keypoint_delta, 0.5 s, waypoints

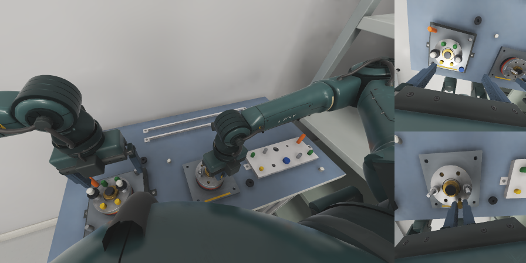R 73 446 224, 0 100 0, 88 0 47, 12. L -198 341 171, 0 100 0, 95 -1 31, 107. Base. Camera 531, 0 74 67, 100 0 0

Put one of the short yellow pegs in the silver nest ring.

R499517500510500506489500494 L500500500 B500500500
